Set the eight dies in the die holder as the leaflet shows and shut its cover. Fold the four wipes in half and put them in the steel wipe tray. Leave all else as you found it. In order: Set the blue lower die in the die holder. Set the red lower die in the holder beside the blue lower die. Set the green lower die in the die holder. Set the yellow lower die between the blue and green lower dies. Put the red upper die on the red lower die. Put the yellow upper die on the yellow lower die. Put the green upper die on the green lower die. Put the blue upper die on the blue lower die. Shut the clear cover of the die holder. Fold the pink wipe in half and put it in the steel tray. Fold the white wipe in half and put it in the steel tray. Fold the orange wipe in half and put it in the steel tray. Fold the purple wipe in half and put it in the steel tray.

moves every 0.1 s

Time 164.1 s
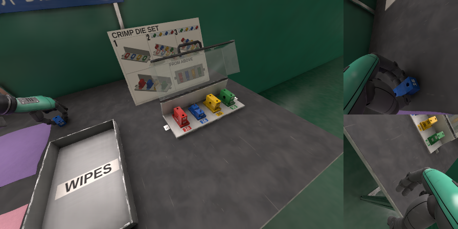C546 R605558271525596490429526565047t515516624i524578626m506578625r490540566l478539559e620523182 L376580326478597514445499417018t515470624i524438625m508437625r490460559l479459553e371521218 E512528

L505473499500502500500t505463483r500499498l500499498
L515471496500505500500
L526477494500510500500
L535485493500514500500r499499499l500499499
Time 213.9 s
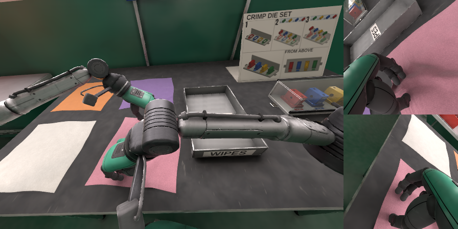C546 R466582272500600500400500509034t515520625i524573625m506566626r490540566l478539560e573548274 L470581321500600500400500509027t516469623i524425625m506431624r490460565l479461559e385542271 E512528

Rt502525493i498487497m499487494r500500497l501500497 Lt504469487i498521495m499516494l501500497
Rt504538486i498481495m499480491 Li498516496m499511496r500500497
Rt504539484i498483495m499484492r500500497 Lt501489495i499511497m500509498l501499498
Rt503523490i499488497m499489496r500500497l500500498 Lt501488495i499513497m500509498r500500497l501500498
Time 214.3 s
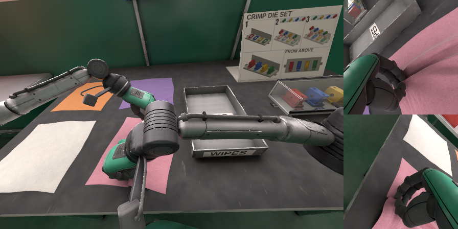C546 R466583272500600500400500509000t517546618i522558622m506552620r490540563l479539557e573548274 L470582321500600500400500509000t518449616i523437623m505443621r490460561l479460555e385542271 E512528

Ri499491497m499490496r500500497l500500498 Lt501487494i499514496m500510497r500500497l500500498
Rt502517492i499489497m500489496l501500498 Lt501485493i498515495m500511496l500500498
Rt502519490i499488496m501489495r500500497l501501498 Lt501484492i498516495m500512496r500499497l500500498
Rt502520490i498487496m500488495l500501498 Lt501483491i498517494m500511495l500499498
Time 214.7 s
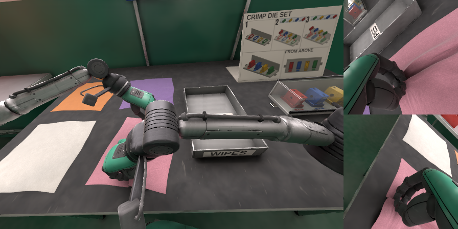C546 R466583272500600500400500509000t518547619i523557623m504548621r490540560l479540554e573548274 L470581321500600500400500509000t518449617i523438624m506445623r491460558l479460553e385542271 E512528

Rt501521489i498486495m499487494r500501497l500500498 Lt501483491i498518494m499512494
Rt502520489i498485494m501489495l500500498 Lt501481490m499513494r499499499l500499499
Rt502520489i498483493m500488494l500501498 Lr499499499l500499499
Rm500488493r499501499 Li497519493
